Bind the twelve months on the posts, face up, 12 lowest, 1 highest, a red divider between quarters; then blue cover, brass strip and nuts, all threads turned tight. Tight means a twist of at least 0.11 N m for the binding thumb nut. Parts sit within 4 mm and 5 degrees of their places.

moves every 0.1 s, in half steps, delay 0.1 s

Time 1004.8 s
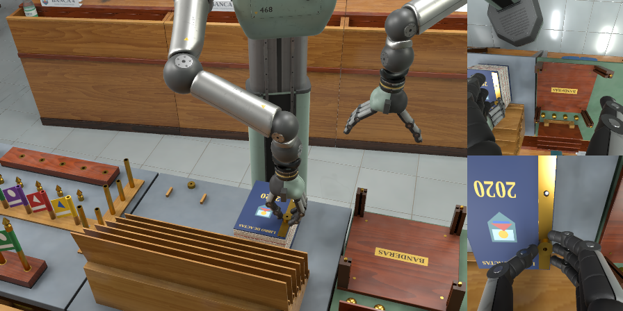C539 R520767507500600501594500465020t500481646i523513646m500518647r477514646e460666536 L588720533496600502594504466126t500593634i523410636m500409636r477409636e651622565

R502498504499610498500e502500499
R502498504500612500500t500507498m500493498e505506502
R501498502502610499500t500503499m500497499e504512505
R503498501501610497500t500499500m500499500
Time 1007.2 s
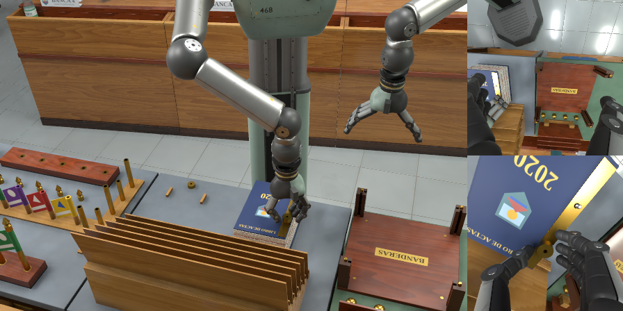C539 R520767507500600500591500542033t500474645i523524647m500524647r477524647e464655533 L588720533496600502594504466126t500593634i523410636m500409636r477409636e651622565

R498498501498390501500
R498498501498390501500e528464495
R498500501500390500500
R498500501501390502500e515486500
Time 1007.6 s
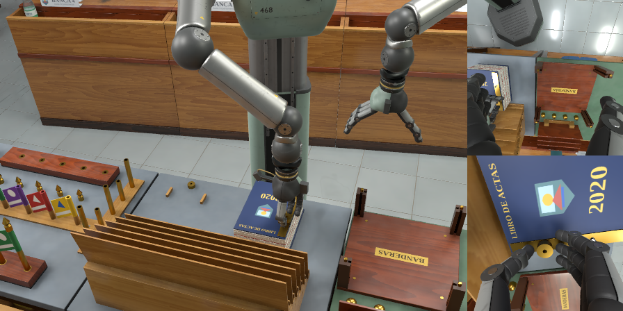C539 R521767507500600500531500595033t500474645i523524647m500524647r477524647e468647532 L588720533496600502594504466126t500593634i523410636m500409636r477409636e651622565

R499500503501390502500e505502502
R499498503500390500500e500508500
R498498501500390500500e503500501
R497502503500388500500e506500499
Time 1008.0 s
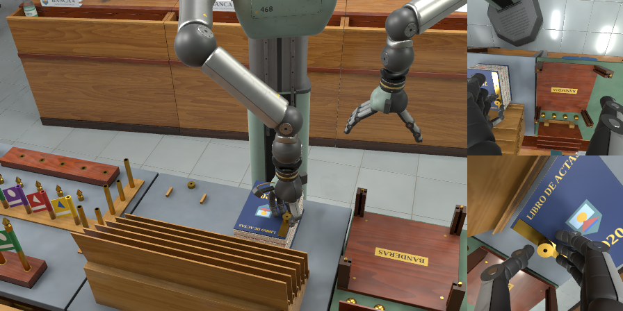C539 R521767507500600500443500582033t500474645i523524647m500524647r477524647e470645531 L588720533496600502594504466126t500593634i523410636m500409636r477409636e651622565

R498498501498388501500e502504499
R499500503498390501500e500508500
R499498503500390500500e506500499
R499498503501390502500t500502500i500498500m500498500r500498500e509500501
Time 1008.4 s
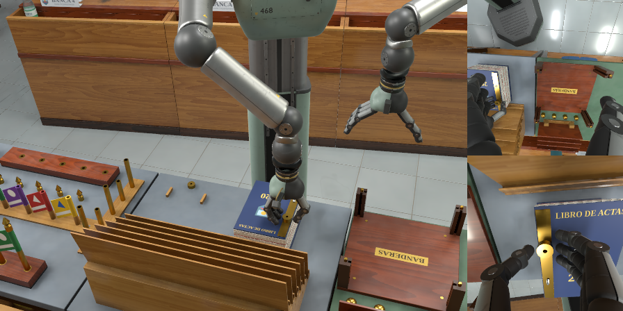C539 R521767507500600500401500513033t500474645i523524647m500524647r477524647e470645531 L588720533496600502594504466126t500593634i523410636m500409636r477409636e651622565

R497500503501390502500t500505500i500494500m500495500r500494500e504508500
R497500503500388500500t500505500m500495500
R496498502500390500500t500505500i500494500m500495500r500494500
R497498503500398500500t500505500i500495500m500495500r500495500
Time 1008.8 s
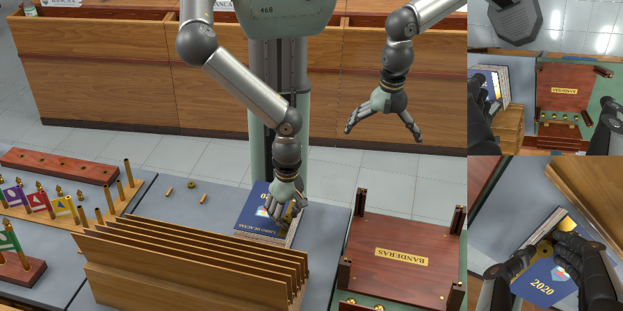C539 R521768507500600500417500445025t500477645i523520647m500520647r477519647e471644531 L588720533496600502594504466126t500593634i523410636m500409636r477409636e651622565

R499498503500436500500t500505500m500495500
R499498503500476500500t500509497i500496498m500495498r500496498
Rt500517493i500492497m500490496r500492497
Rt500518491i500491496m500488495r500491496
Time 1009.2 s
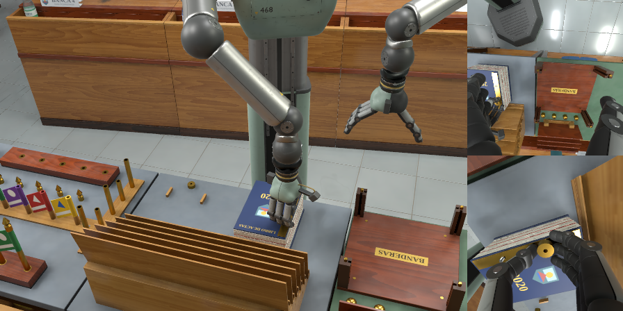C539 R521768507500600500444500417020t500481645i523515646m500519647r477514646e475640531 L589720533496600502594504466126t500593634i523410636m500409636r477409636e651622565

R498498501500508500500t500514494i500495498m500489496r500495498
R497498499499546498500t500513495i500497499m500486496r500497499
R498496501499586498500t500512496m500486496
R498496501499606498500t500511496
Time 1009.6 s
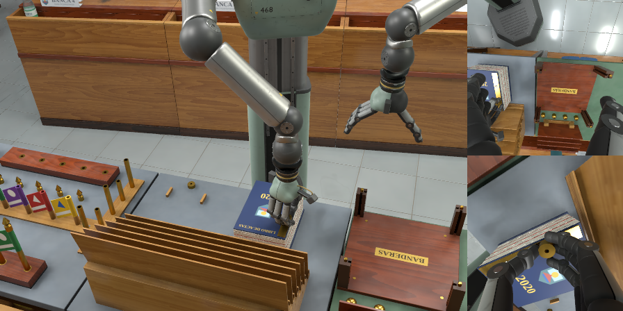C539 R521768507500600500427500432019t500484644i523508643m500520647r477508643e473642531 L589720533496600502594504466126t500593634i523410636m500409636r477409636e651622565

R498498501499610498500i500500501r500500501
R496496502499608498500t500510496i500501501m500489497
R496496502499610498500t500508497r500501501
R496496502502610499500t500507498i500502501m500490498r500502501
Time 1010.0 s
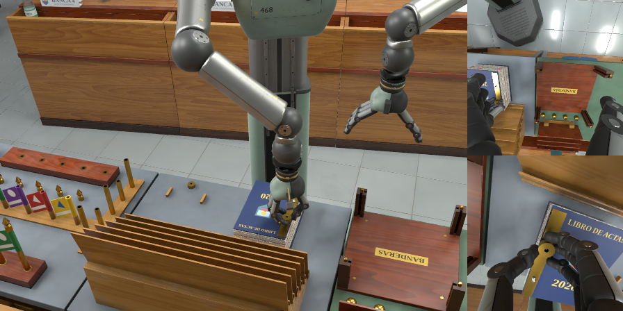C539 R521768507500600499400500506019t500483644i523508644m500520647r477508644e468649532 L589720533496600502594504466126t500593634i523410636m500409636r477409636e651622565

R497496503502608499500t500506498m500491498
R497498503499610498500t500505498i500503501m500492498r500503501
R497498503499610498500t500504498i500503501m500493498r500503501
R497496503501608497500t500503499i500503501m500494498r500503501
